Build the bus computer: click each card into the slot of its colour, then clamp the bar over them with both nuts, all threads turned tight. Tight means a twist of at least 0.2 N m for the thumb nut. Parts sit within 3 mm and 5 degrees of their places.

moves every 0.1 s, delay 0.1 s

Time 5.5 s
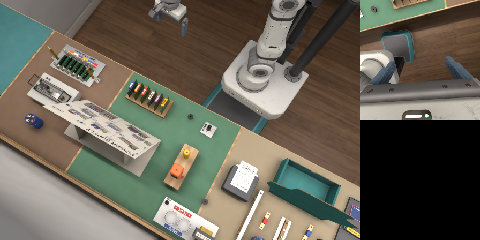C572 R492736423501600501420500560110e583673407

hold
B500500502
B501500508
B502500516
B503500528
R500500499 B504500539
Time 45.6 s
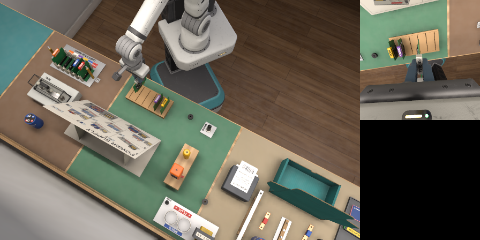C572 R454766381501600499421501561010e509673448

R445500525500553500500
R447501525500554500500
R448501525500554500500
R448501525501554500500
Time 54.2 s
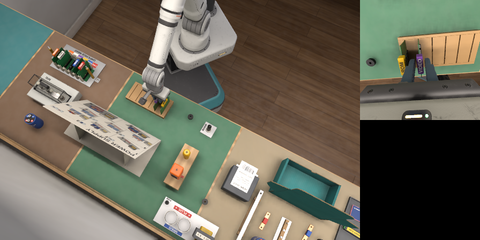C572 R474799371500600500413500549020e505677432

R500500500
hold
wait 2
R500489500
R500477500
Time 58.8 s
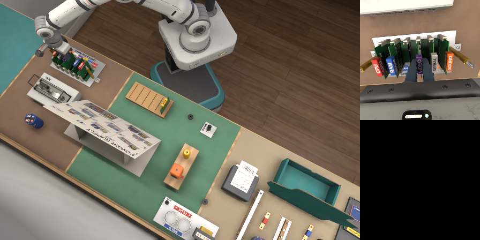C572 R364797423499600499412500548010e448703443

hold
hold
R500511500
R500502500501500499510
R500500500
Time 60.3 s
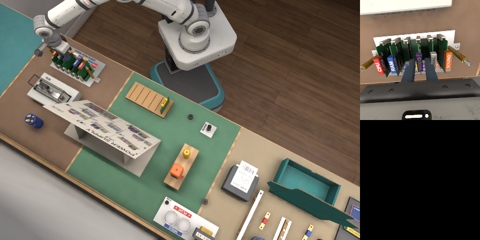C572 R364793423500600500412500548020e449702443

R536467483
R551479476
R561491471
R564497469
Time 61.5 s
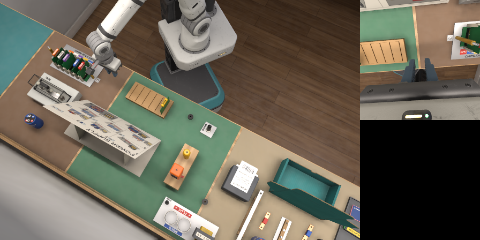C572 R428780392499600501412499548020e494677441

R565500468
R565500468
R565500468499501498500
R564501468
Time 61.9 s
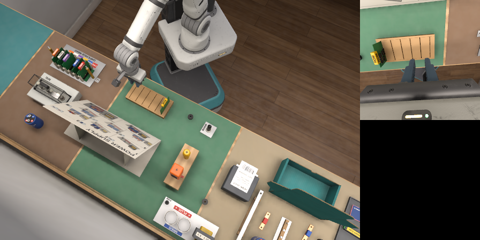C572 R454780380499600501412499548020e505675443

R560507471
R552513474
R535520482
R518522490
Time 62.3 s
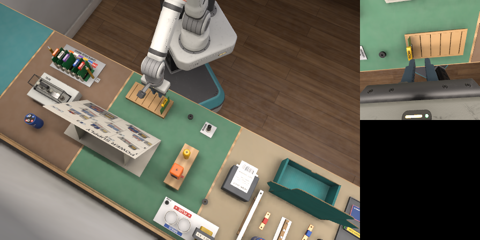C572 R478782369499600500413499549020e510674441

R506516496
hold
hold
hold
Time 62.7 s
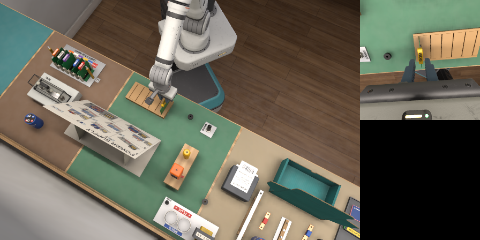C572 R482788366500600500413500549020e510675437

R499510499
R499520499
R500527499501500500500
R500525500
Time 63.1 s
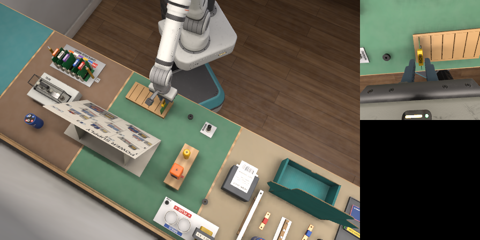C572 R482792366500600500413500549020e509676435

R500516500
hold
hold
R500499500500500500479
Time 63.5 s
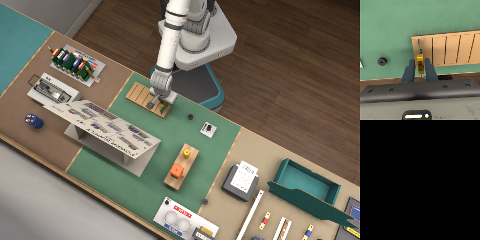C572 R482799366500600501413500549020e507677430

hold
hold
hold
hold
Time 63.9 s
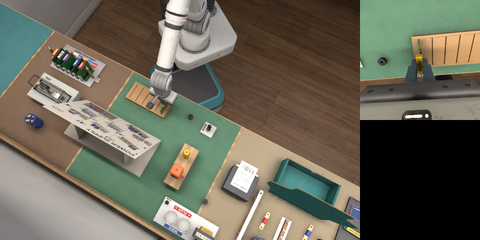C572 R482799366500600501413500549011e507677430

hold
R500489500
R500476500
R500458501
R500448501
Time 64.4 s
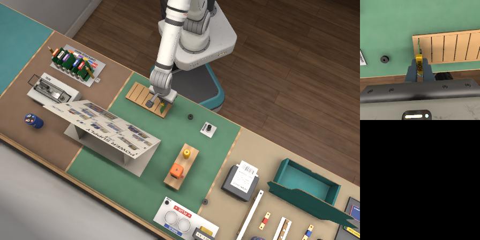C572 R482793366500600501413500549010e508677433

R499444501
R496448502500499500500
R483460508
R467472516500500500500
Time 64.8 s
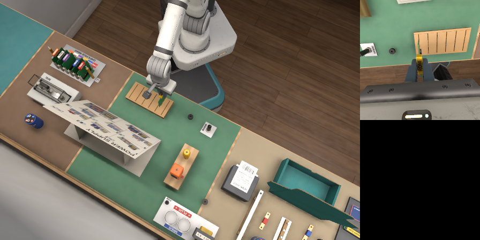C572 R481772367500600500412500548010e512674444

R450485523
R441494528
R436499530
R435501531
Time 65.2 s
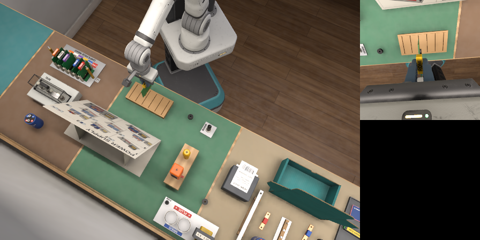C572 R461766376501600500413501549010e511673448

R435501531
R435501531
R434501531
R434501531
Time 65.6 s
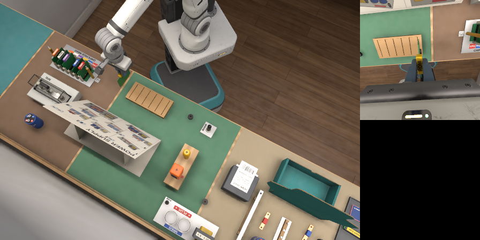C572 R436766388501600500413501549010e503675446

R435501531
R435501531
R435501530500499502500
R435501530
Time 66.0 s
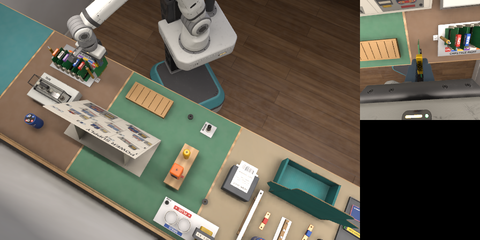C572 R410766401501600500413501549010e490678443

R435501530
R435502531
R438506529
R445512526
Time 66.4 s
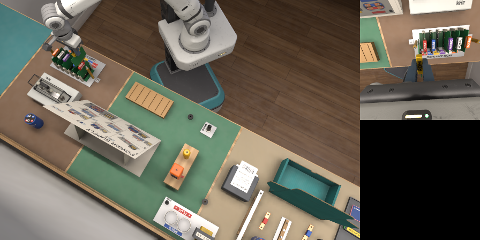C572 R385766413500600500412501548010e473685443

R460523518
R477532510
R491534504
R498529501
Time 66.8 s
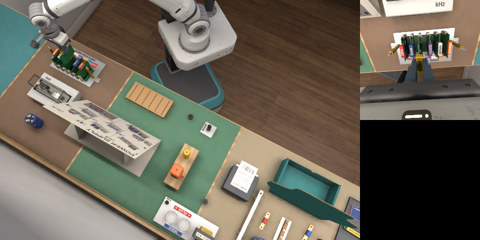C572 R371776419500600500412500548010e459694443

R500518500
hold
R500500499
hold
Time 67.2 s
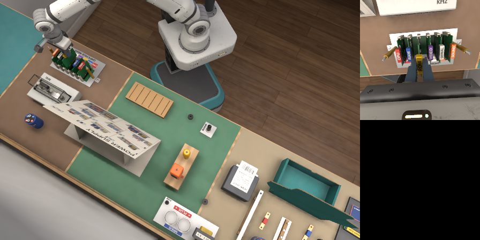C572 R371782420500600500412500548010e457695443

hold
hold
R500509500
R500519500
R500527500501501500500
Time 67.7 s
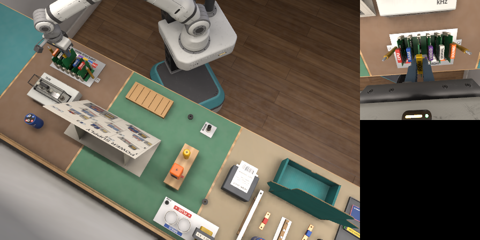C572 R371783419500600500412500548010e456696443

R500528500
R500528500
R500529500
R500529500
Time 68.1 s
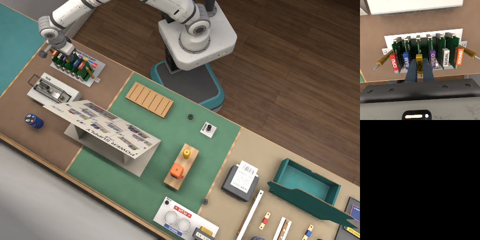C572 R371793419499600500413499549010e454698442

R500526500
R500521500
hold
hold
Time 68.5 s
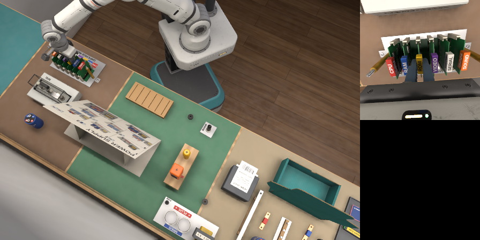C572 R371797419499600501413499549010e452700441

R500510500
R500502500500500499510
R500500500
R500499500
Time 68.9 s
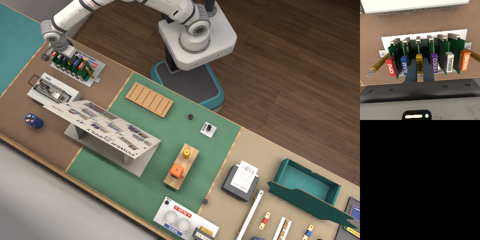C572 R370797419500600501413500549010e452700441

hold
hold
hold
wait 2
R500490500
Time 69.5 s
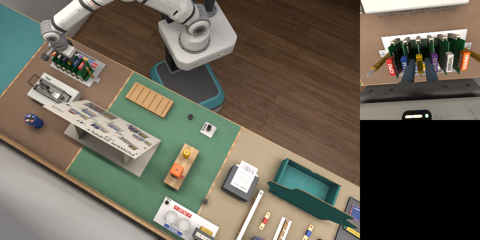C572 R370797419500600501413500549020e452700441

R500479500
R500464500
R501455500
R500447500
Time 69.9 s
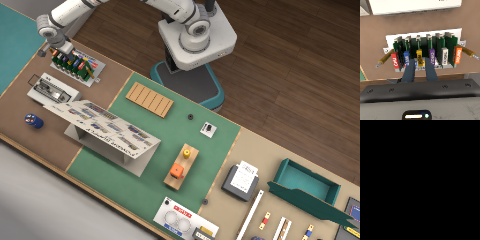C572 R370787419500600501413500549020e454698442

R501445500
R500444500
R501445500
R500446500
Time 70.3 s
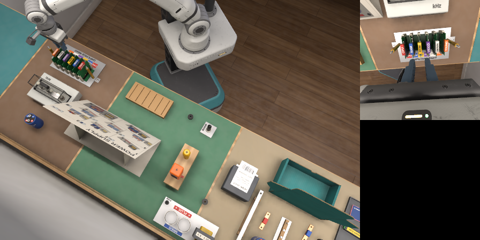C572 R370765419500600501413500549020e459693443

R501449500
R500459500
R500471500500499500500
R500485500
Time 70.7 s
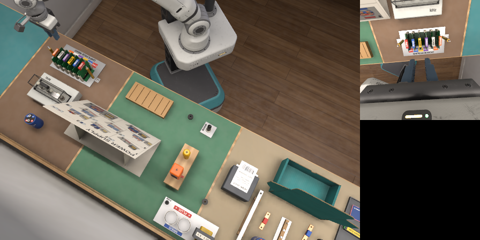C572 R371746419500600501413499549020e460692444

hold
hold
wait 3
B504500504
B510500512
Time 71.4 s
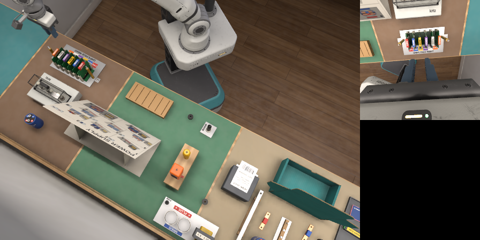C572 R371744419500600501412499548020e460693443

B518500522
R501500497 B525501535
B532501546
B539501557
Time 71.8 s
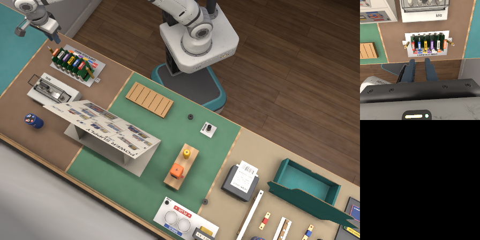C572 R375744410500600501411500546020e464693436

R501500499 B545501567
B551502578
R501500498 B555502588
B558503597
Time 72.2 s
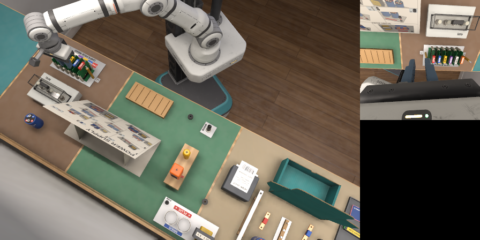C572 R392744380500600501407500536020e477693416

R501499499 B561504605
B563506612
B564506615
B563506616
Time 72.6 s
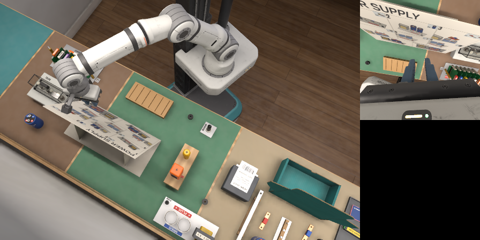C572 R423744339500600501402500519020e500693390

B563509617
B561510614
R502499500 B557507605
B554509598
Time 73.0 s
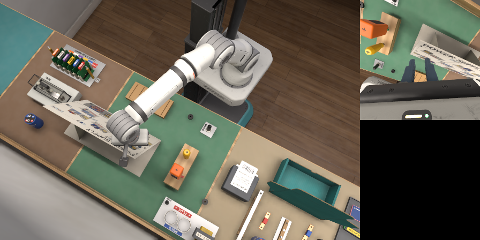C572 R466743300499600501400499497020e530693366

B552511587
R503497502 B545508575
B538508563
B533510545
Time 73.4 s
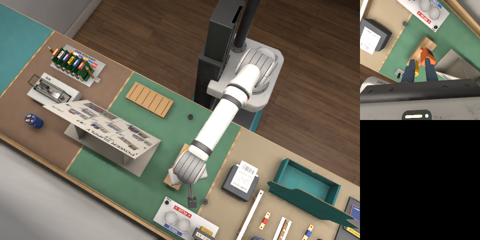C572 R510744272499600500403499477020e559692351

R502497503499500500500 B525508529
B517508517
R495501501 B510509504
R500498502 B505509506
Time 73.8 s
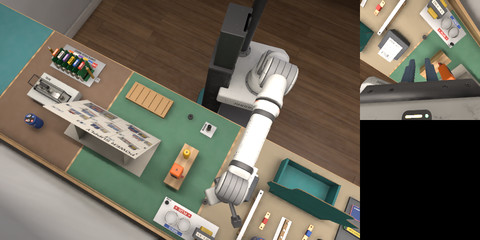C572 R533744262499600500406500467020e575692346

B502509520
R500501499 B502509540
R503500500 B501509557
B501508562
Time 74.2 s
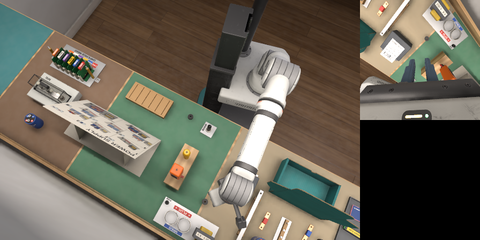C572 R538744261500600500407500464020e577692345

B501507552
hold
hold
hold
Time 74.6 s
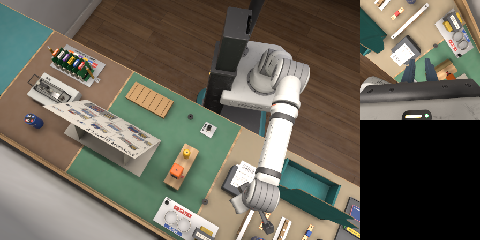C572 R553744258499600500411499455020e584692345

R498500500
hold
R500500499
hold
